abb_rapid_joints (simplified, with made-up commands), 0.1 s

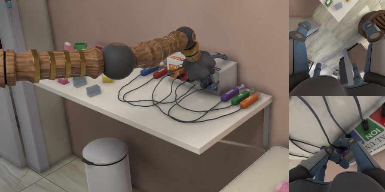R joints 33 82 -95 49 77 -53 21, 1017 -368 935, 49 0 -87, 87 0 49, 85, tips 0 34 122, 11 -11 172, 0 139 161, -11 -11 172. L joints 71 107 -82 86 -73 99 -72, 661 542 1245, 0 0 -100, 0 -100 0, 195, tips 0 110 179, 110 0 179, 0 -110 179, -110 0 179. Torso joints 338. Base. Camera -384 -1433 1783, 62 64 -45, 69 -72 -7
T_ROB_R: MoveAbsJ [33.0,82.1,-95.2,49.3,76.9,-52.8,20.9], v10, fine, tool0;
T_ROB_R: g_MoveTo 84.7;
T_ROB_R: Set_thumb [0.0,34.4,122.3];
T_ROB_R: Set_index [10.7,-11.3,171.8];
T_ROB_R: Set_middle [0.0,138.7,161.2];
T_ROB_R: Set_ring [-10.5,-11.3,171.6];
T_ROB_L: MoveAbsJ [70.7,107.2,-81.8,86.1,-73.2,98.9,-72.0], v10, fine, tool0;
T_ROB_L: g_MoveTo 195.4;
T_ROB_L: Set_thumb [0.0,109.8,178.8];
T_ROB_L: Set_index [109.8,0.0,178.8];
T_ROB_L: Set_middle [0.0,-109.8,178.8];
T_ROB_L: Set_ring [-109.8,0.0,178.8];
Set_torso [338.2];
Set_base [0.0,0.0,0.0];

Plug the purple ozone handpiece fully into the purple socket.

T_ROB_R: MoveAbsJ [34.9,82.1,-95.7,53.2,75.1,-52.4,23.5], v200, fine, tool0;
T_ROB_R: g_MoveTo 85.0;
T_ROB_R: Set_index [-1.5,0.2,164.9];
T_ROB_R: Set_middle [0.0,140.1,160.1];
T_ROB_R: Set_ring [1.5,-0.1,164.7];
T_ROB_L: MoveAbsJ [70.8,107.2,-81.8,86.2,-73.2,98.9,-72.0], v20, fine, tool0;
Set_base [0.6,0.0,0.0];
